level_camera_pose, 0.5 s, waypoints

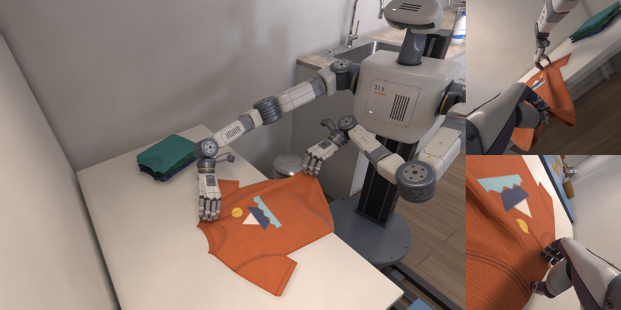R -148 769 712, -33 92 -20, 42 -4 -90, 53, tips 17 12 125, 22 83 126, 4 76 126, -13 77 122, -27 79 109. L 236 745 876, -33 93 -17, 82 37 44, 0, tips 16 -42 125, 22 -54 127, 6 -52 126, -12 -47 122, -28 -49 109. Base. Camera 1567, -5 59 80, 100 8 0
R463692428467592480542496410053t500500500i500500500m500500500r500500500l500500500 L559686469467593483582537544000t500500500i500500500m500500500r500500500l500500500 B500500500

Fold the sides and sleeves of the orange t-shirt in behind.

R463690428468593480543496410058t499500500i499502500m500501500r500501500l500501500 Lt505459475i496527487m499512493
